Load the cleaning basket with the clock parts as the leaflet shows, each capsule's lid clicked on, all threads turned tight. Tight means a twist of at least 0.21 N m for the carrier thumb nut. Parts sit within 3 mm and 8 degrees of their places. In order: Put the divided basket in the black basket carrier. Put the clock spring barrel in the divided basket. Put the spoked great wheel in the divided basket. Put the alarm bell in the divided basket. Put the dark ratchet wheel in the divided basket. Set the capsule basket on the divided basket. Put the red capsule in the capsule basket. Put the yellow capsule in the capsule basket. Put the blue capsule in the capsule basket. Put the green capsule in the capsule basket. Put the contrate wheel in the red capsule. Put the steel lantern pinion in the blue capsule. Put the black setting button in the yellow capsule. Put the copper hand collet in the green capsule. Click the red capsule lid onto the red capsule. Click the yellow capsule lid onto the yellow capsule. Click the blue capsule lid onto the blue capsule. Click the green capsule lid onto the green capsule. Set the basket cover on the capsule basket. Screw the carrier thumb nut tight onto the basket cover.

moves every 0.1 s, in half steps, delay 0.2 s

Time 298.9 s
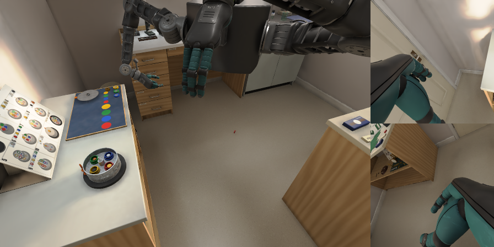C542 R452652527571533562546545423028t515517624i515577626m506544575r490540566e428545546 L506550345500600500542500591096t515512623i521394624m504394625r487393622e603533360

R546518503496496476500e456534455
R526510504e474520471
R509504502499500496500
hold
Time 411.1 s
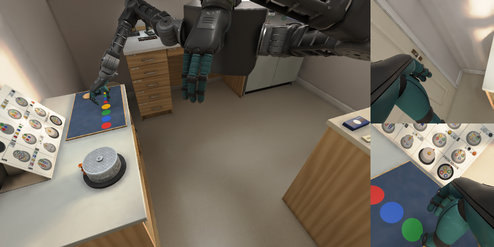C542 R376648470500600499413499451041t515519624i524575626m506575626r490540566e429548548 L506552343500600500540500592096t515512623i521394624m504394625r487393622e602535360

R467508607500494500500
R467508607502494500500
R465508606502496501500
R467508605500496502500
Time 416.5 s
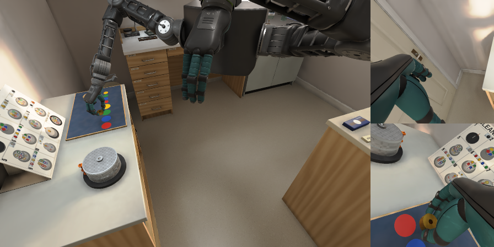C542 R383646438500600500449500414025t515525625i523565625m506565625r490543556e414540529 L506552343500600500540500592096t515512623i521394624m504394625r487393622e602535360

R529492394500484500500
R529490392500484500500
R529490392500484500500
R527490392498484500500
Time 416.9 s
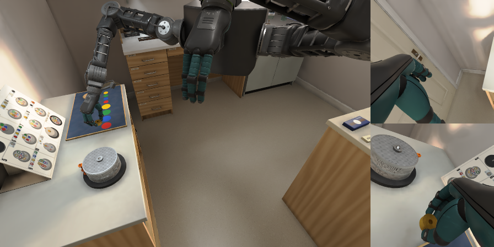C542 R389644415499600500459500409025t515525625i523565625m507565625r490543556e405552520 L506552343500600500540500592096t515512623i521394624m504394625r487393622e602535360

R527490394498484500500
R529492394500484500500
R529492394500486500500
R526492399499488502500
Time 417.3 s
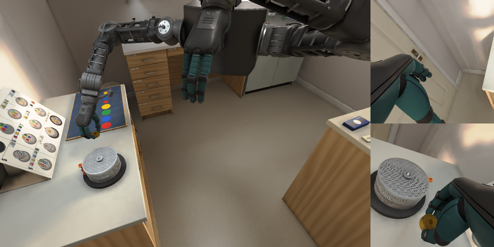C542 R395642393500600500471499404025t515525625i523565625m507565625r490543556e400571507 L506552343500600500540500592096t515512623i521394624m504394625r487393622e602535360

R524492407499488502500
R520492425500490500500
R515494443500494500500
R507498469
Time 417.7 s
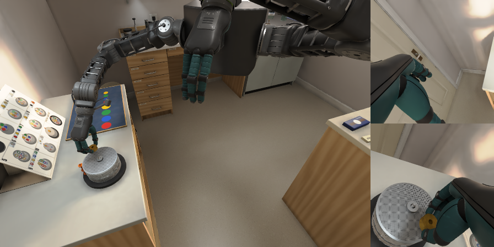C542 R401641372499600499480499402025t515525625i523565625m507565625r490543556e400587489 L506552343500600500540500592096t515512623i521394624m504394625r487393622e602535360

hold
hold
hold
R517502496
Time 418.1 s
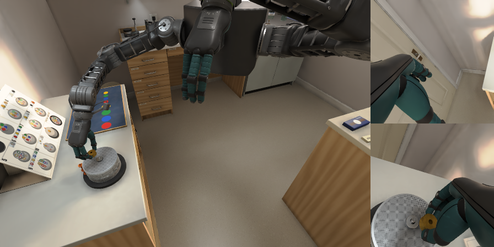C542 R403640366499600500481500402025t515525625i523565625m507565625r490543556e401591481 L506552343500600500540500592096t515512623i521394624m504394625r487393622e602535360

R532504494
R532508494
R518512498
R508510498
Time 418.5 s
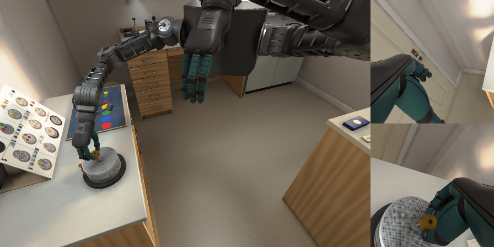C542 R407641366499600499481499402025t515525625i523565625m507565625r490543556e401591480 L506552343500600500540500592096t515512623i521394624m504394625r487393622e602535360

R502506500
R500504500
R500506500
R500506500
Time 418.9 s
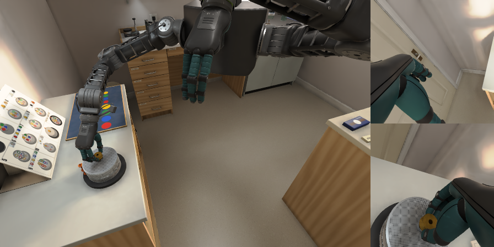C542 R408643365499600499481499402025t515525625i523565625m507565625r490543556e402592480 L506552343500600500540500592096t515512623i521394624m504394625r487393622e602535360

R500506500
hold
hold
R525504510t500507498i500497499m500496498
R540506519t500501500i500500501m500500501
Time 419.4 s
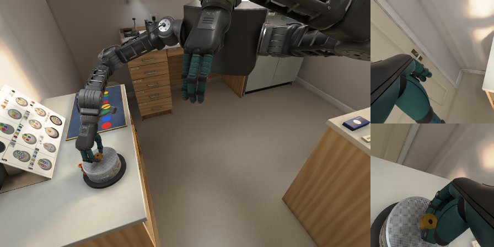C542 R408644365499600499481499402025t515525625i523565625m507564625r490543556e402593480 L506552343500600500540500592096t515512623i521394624m504394625r487393622e602535360

R500506525t501496500i500501500m500500499
R444506524t500492501i500505500m500497498
R433506496m500494497
R461504467e505508462
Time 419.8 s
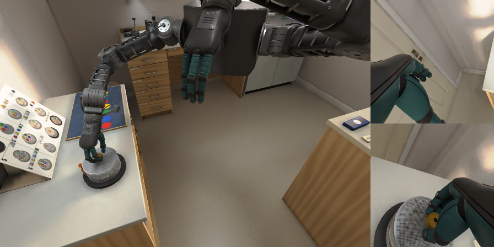C542 R410644367500600498482498402033t515525624i525570626m507575627r490543556e401592482 L506552342500600500540500592096t515512623i521394624m504394625r487393622e602535360

R534500454m500501500r500499502e507512455
R581500469t500501500r500499505e509516469
R573502513r500499505
R537502540t509510500r500499505
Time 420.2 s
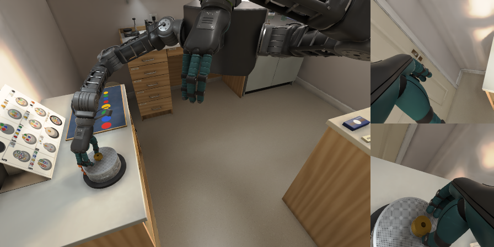C542 R407644362499600500481500402039t508516625i524570626m507570625r490542557e402593477 L506552343500600500540500592096t515512623i521394624m504394625r487393622e602535360

R464498544t503505499i500501500r500499504
R416498527t500502500r500499504
R422500493t499500500
R465500466i498494499m499496499
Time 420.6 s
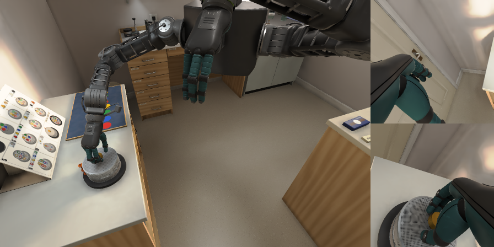C542 R410644368499600499482499402037t516523624i524573626m508577627r490541563e401592482 L506552343500600500540500592096t515512623i521394624m504394625r487393622e602535360

R536500454
R581502469i500499500m499500500
R575502510m500501500
R541502539t511509500
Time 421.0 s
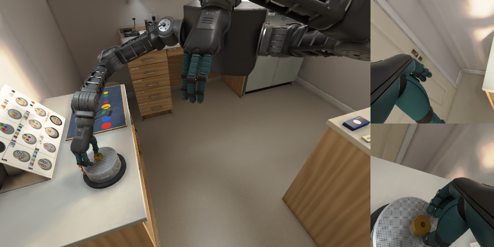C542 R406644362499600500481500402037t507518624i523570625m506570625r490540565e402593477 L506552343500600500540500592096t515512623i521394624m504394625r487393622e602535360

R466502544
R417500529t501501500r500500501
R422500493m499494499e497488495
R464500464t499499500m500495499
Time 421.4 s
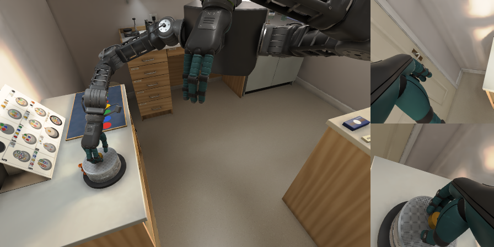C542 R410644368499600499482499402036t516523624i524573626m507577626r490540565e402593482 L506552343500600500540500592096t515512623i521394624m504394625r487393622e602535360

R536500454m500499500
R583502471
R575502512
R540502537t511509500
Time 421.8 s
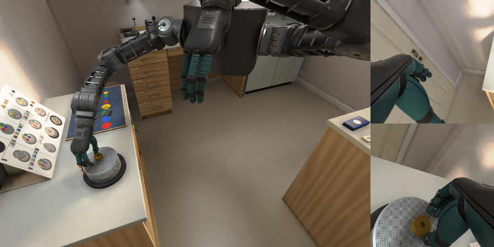C542 R406644362499600500481500402037t507518624i524571626m506570625r490540566e402593477 L506552343500600500540500592096t515512623i521394624m504394625r487393622e602535360

R466500544
R417498529t501501500
R422500493t499500500m499494499
R464502464
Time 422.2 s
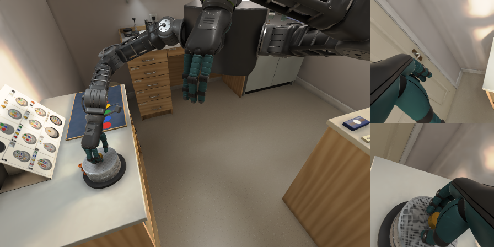C542 R410644368499600499482499402036t516523624i524573626m507577627r490540566e402592482 L506552343500600500540500592096t515512623i521394624m504394625r487393622e602535360

R536500456
R581500471e507512469
R575502510
R538502538t511508500
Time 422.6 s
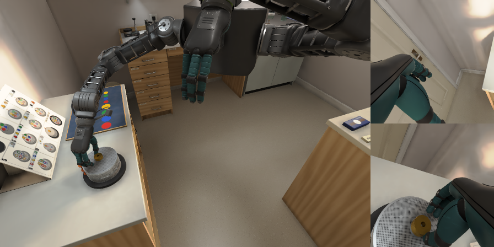C542 R407645362499600500481500402037t507518624i524571626m506570625r490540566e402594477 L506552343500600500540500592096t515512623i521394624m504394625r487393622e602535360

R466502544t503504500
R417500529t500501500
R422500493t499500500
R464500464m499496499
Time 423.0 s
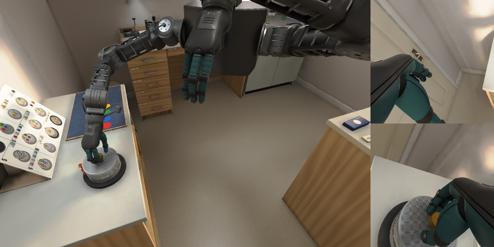C542 R410645368499600499482499402037t516523624i524573626m507577627r490540566e401592482 L506552343500600500540500592096t515512623i521394624m504394625r487393622e602535360

R536500454
R581502471m500501500
R575502512m500501500
R542502537t512508500
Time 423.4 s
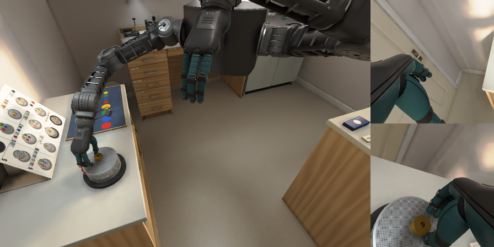C542 R406645362499600500481500402037t507519624i524571626m506570625r490540566e402593477 L506552343500600500540500592096t515512623i521394624m504394625r487393622e602535360

R466500544t504504500
R417498529t501501500
R422500493t499500500m499494499
R466502463m500496499
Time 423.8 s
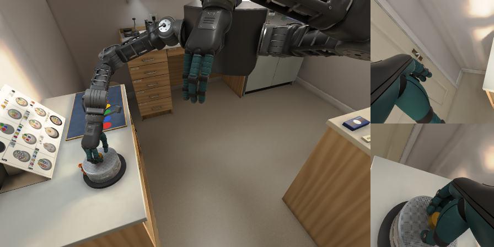C542 R410645368499600499482499402037t516523624i525573626m507577627r490540566e402592482 L506552343500600500540500592096t515512623i521394624m504394625r487393622e602535360

R538500453
R581500471e509514469
R573502511e499500504
R538502538t511509500
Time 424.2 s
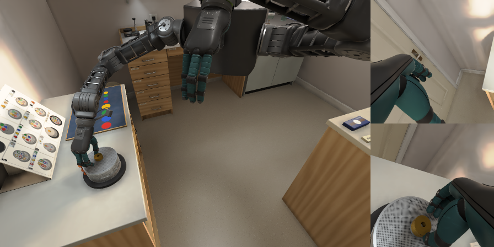C542 R407645362499600500481500402038t507518624i524571626m506571625r490540566e402594477 L506552343500600500540500592096t515512623i521394624m504394625r487393622e602535360

R466502544t503504500
R419498529t500501500
R422500493
R464500464
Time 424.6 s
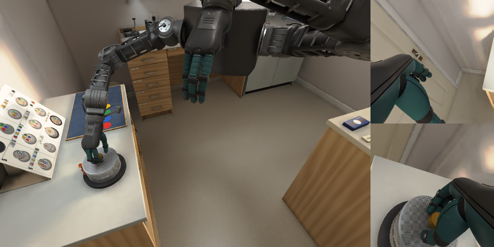C542 R410645368499600499482499402036t516523624i524573626m507577626r490540566e401592482 L506552343500600500540500592096t515512623i521394624m504394625r487393622e602535360

R536500456
R583502471
R575502510t504501500
R540502537t511508500
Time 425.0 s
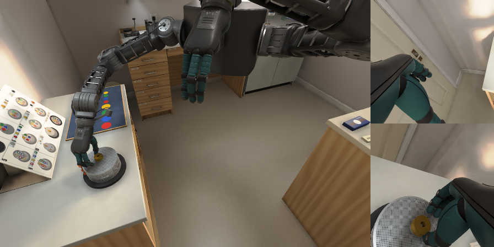C542 R406645362499600500481500402037t507519624i524571626m506571625r490540566e402593477 L506552343500600500540500592096t515512623i521394624m504394625r487393622e602535360

R466500544t504504500
R417498529t501501500
R422502493t499500500
R466502463e505506462
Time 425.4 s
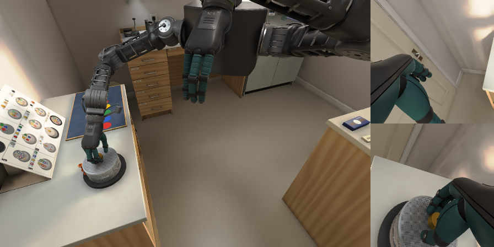C542 R410645368499600499482499402037t516523624i524573626m507577626r490540566e402593482 L506552343500600500540500592096t515512623i521394624m504394625r487393622e602535360

R538500455
R581500471
R575502510
R540502537t511508500
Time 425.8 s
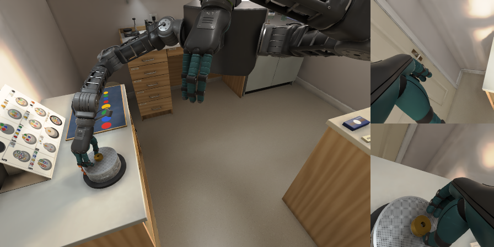C542 R406645362499600500481500402037t507518624i524571626m506571625r490540566e402593477 L506552343500600500540500592096t515512623i521394624m504394625r487393622e602535360

R466500544t504504500
R417500529t501501500
R422502493t499500500
R464502464
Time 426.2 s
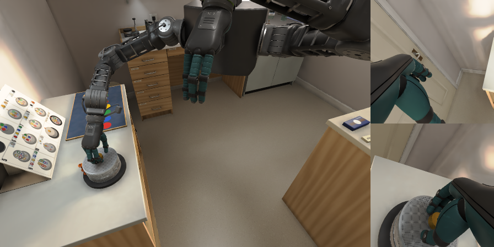C542 R410645368499600499482499402037t516523624i524573626m507577627r490540566e401592482 L506552343500600500540500592096t515512623i521394624m504394625r487393622e602535360

R536500454
R581500471
R575502512
R542502537t511508500
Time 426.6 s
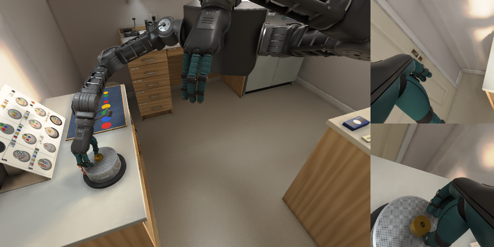C542 R406645362499600500481500402037t507518624i524571626m506571625r490540566e402593477 L506552343500600500540500592096t515512623i521394624m504394625r487393622e602535360

R468502543e486472545
R417498529t501501500
R420500493t499500500
R461502467
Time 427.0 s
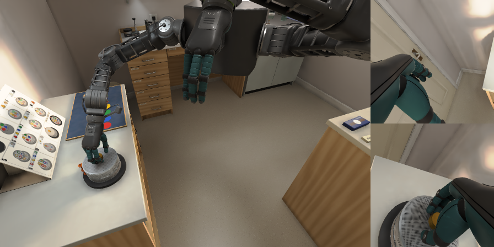C542 R410645368499600499482499402037t516523624i524572626m507577626r490540566e401592482 L506552342500600500540500592096t515512623i521394624m504394625r487393622e602535360

R518500473
R545500499
R534500512
Rt502501500
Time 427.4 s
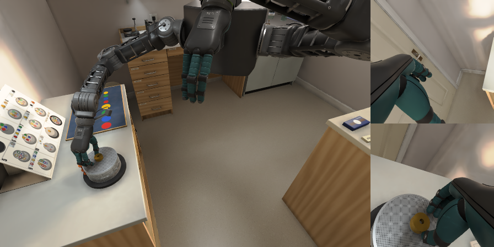C542 R405645364499600499481499402033t513522624i524571626m506571625r490540566e402592479 L506552342500600500540500592096t515512623i521394624m504394625r487393622e602535360

hold
hold
R528502512
R542500518
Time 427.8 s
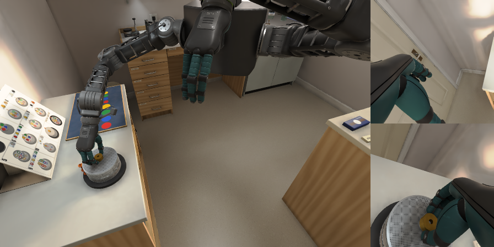C542 R408645365499600499481499402033t515522624i524570625m506571625r490540566e402593480 L506552343500600500540500592096t515512623i521394624m504394625r487393622e602535360

R493500522
R433502521
R426502494m499492498
R461502467
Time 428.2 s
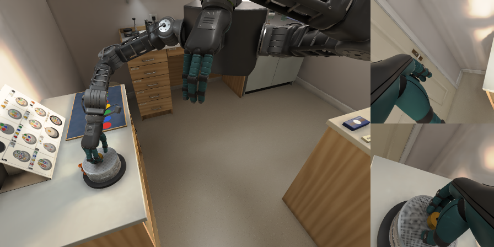C542 R410645368500600499482499402037t515523624i524572626m507577626r490540566e401592482 L506552342500600500540500592096t515512623i521394624m504394625r487393622e602535360

R534500454m500499500
R581500471m500501501e509514469
R575502512
R540502537t512507501
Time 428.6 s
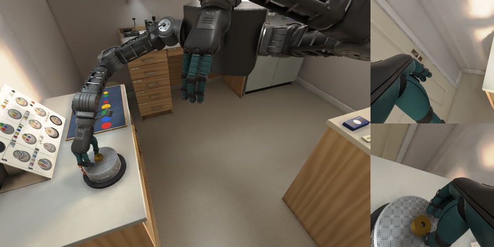C542 R406645362499600500481500402036t506519624i524571626m506570625r490540566e402594477 L506552343500600500540500592096t515512623i521394624m504394625r487393622e602535360

R466502544
R417498529t501501500
R420498493t499500500m499494498
R458500465m499493498
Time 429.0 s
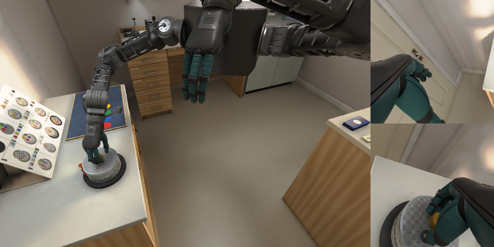C542 R410645368500600499482499402037t516523625i524572626m507578627r490540566e401592482 L506552342500600500540500592096t515512623i521394624m504394625r487393622e602535360

R534500456m500499500
R581502471
R573502511
R540500537t512508500
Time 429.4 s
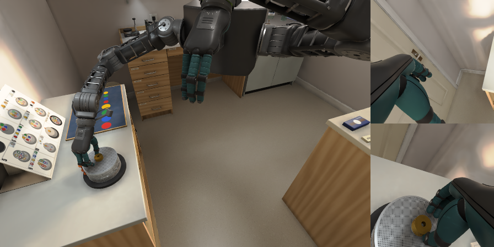C542 R407645362499600500481500402037t507518624i524571626m506570625r490540566e402593477 L506552343500600500540500592096t515512623i521394624m504394625r487393622e602535360

R466500544t504504500
R417498529t500501500e487470532
R418500494m498494498
R455500470t499499500m499494498
